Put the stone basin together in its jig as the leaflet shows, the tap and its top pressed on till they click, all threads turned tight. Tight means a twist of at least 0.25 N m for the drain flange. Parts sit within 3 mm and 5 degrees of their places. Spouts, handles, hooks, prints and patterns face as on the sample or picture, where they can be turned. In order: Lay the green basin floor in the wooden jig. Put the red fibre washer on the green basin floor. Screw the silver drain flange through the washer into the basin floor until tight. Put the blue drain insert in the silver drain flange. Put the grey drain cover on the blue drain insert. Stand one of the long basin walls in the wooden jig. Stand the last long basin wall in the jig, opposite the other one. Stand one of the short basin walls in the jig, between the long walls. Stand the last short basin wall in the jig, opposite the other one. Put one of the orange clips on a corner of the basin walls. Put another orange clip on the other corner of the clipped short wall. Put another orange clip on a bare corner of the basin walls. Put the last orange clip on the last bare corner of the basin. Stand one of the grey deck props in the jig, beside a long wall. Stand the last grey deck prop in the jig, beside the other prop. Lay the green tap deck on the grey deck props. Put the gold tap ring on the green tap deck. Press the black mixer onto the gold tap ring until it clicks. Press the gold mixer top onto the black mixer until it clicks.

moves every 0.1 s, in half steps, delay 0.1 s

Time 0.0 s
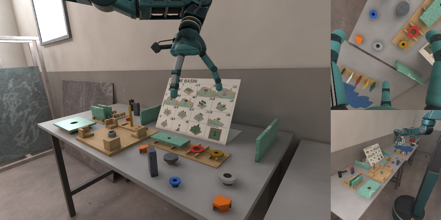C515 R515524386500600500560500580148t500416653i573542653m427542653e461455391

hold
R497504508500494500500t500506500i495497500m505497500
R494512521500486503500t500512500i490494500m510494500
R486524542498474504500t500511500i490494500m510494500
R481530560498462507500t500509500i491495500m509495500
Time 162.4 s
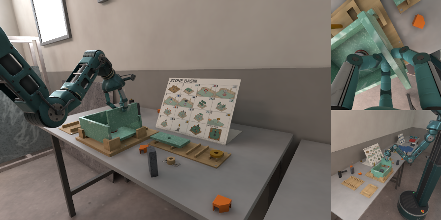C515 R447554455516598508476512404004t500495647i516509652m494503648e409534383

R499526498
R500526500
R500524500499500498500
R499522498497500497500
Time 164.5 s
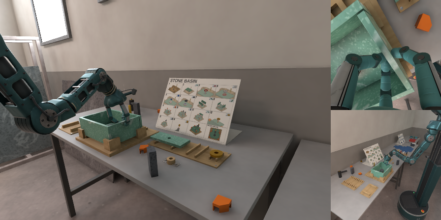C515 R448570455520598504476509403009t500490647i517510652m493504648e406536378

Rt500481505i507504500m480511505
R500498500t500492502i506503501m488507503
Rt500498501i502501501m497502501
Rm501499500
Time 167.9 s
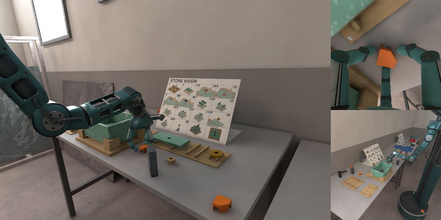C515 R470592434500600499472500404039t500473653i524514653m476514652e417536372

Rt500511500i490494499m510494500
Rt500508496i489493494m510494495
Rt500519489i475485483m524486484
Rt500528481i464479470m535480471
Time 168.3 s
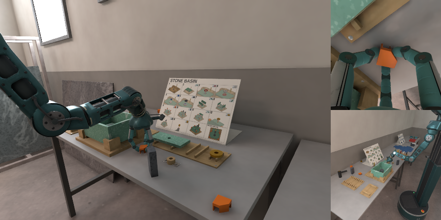C515 R470591434500600500472500404027t500479652i519511652m481511652e417536372

Rt500528482m535480472
Rt500527484m534480474
hold
hold
R498480501
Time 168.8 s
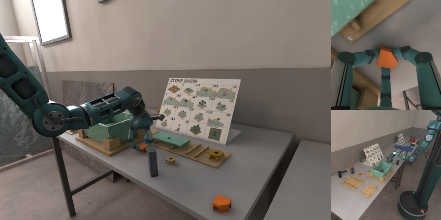C515 R470592434500600499472499404025t500480651i518511652m482511651e417536372

R494458502500498500500
R481434507500492500500
R465418516500484500500
R447402525500476500500
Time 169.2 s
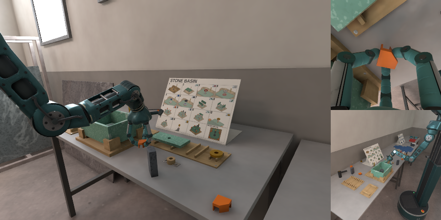C515 R468582435500600500476500403025t500480651i518511652m482511651e416536373

R430394533501472502500
R414400542501468502500
R404414551501466502500
R394434560500466500500
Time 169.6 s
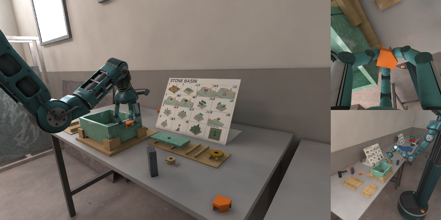C515 R455563441500600501493501400025t500480651i518511652m482511651e416534377

R386454568500466500500
R381476573498466501500t500524486m531483477
R382490575499468502500
R382500575501468502500m531483477
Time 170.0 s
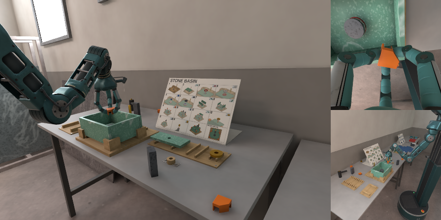C515 R432553454501600500518500402024t500482650i521512652m484509650e411531387

R383504575502468501500m532484476
R387508572501470502500i462478471m532484476
R395510565501474502500m532484476
R410510557502476499500m532484477
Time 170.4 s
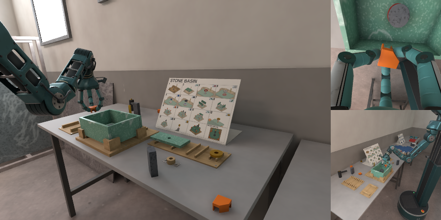C515 R407553470500600500540500408024t500482650i521512652m484509650e402527397

R428512546502480499500m532485477
R454520531502488501500m532485477
R477528514501494502500t501524486m532485477
R493520504t501524486m532485477
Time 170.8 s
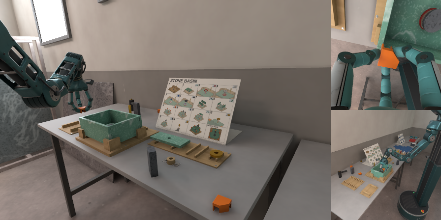C515 R391557480501600500553500415024t500482650i521512652m484509650e396523404

Rt501524486m532485477
R500500500m533486477
Rm533486477
R500500500502500499500m533486477
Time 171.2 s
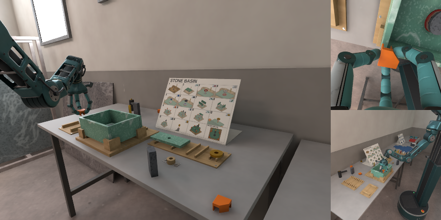C515 R391559480500600500553500415024t500482650i521512652m484509650e396523403

R497502503503502495500t501523487m533486477
R495506503504502493500t501523486i462478470m533486477
R495508503505502495500t501523486m533486477
R498510501t501523486m533487477
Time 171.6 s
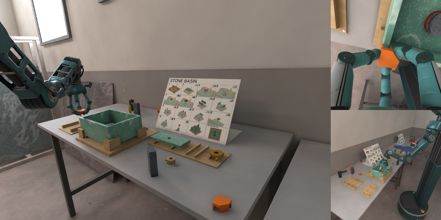C515 R390560481504600502552500415024t500482650i521512652m484509650e395524403

R500512500t501523487m533487477
R500512500t501523487m533487477
R500512500t501523487m533487477
R500512500t501523487m533487477
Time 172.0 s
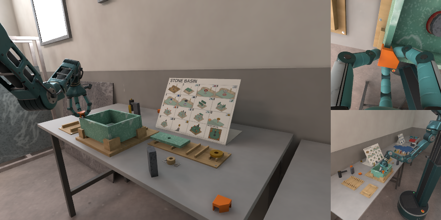C515 R390562481504600503552500415024t500482650i521512652m484509650e394525402

R500512500t501523487m533487478
R502514499t501523487m532488478
R502518501t501523487m532488478
R502522501t501522488m532488479
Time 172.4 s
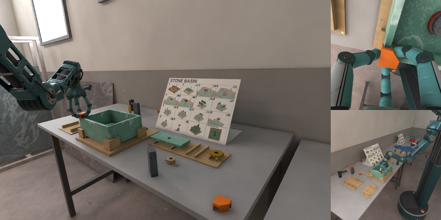C515 R390563481504600503552501415024t500482650i521512652m484509650e394525401

R502524501t501522488m532489480
R502530501t501522487i462477469m532489480
R502534501t500525485i462478472m531482477
R502504506
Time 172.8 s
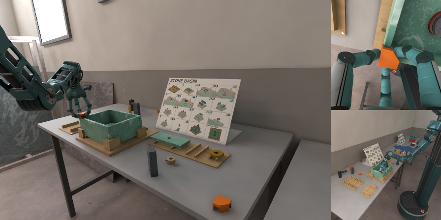C515 R390564481504600504552502415024t500482650i521512652m484509649e394525401

R501504504
hold
hold
hold
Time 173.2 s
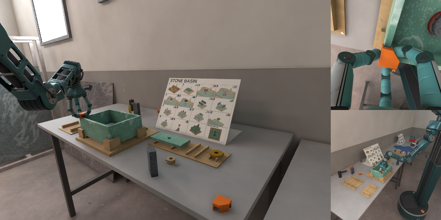C515 R390563481504600503552501414024t500482650i521512652m484509649e394525402

hold
R502498499
R501490498499498498500
R501486498503498495500
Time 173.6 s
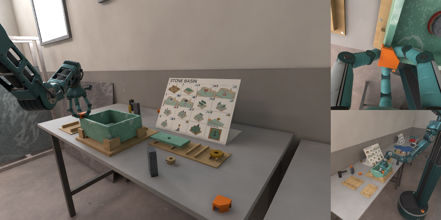C515 R390563481504600502552500415024t500482650i521512653m484509649e394525401

R499484496505498495500
R498488494503498497500
hold
hold
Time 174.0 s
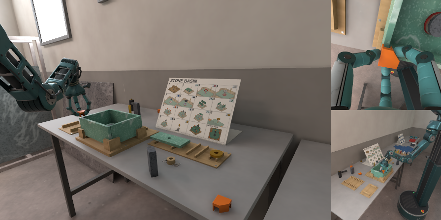C515 R390561480507600505553501415024t500482650i521512652m484509649e394526401

hold
hold
hold
R499502498
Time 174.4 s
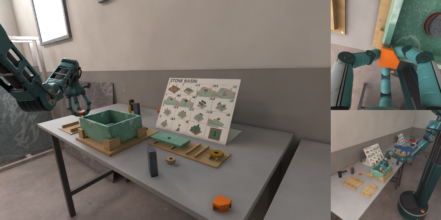C515 R390561481507600505553500415024t500482650i521512652m484509649e394526401

R500506500498500501500
R500512500
R501512502496500501500
R500512500
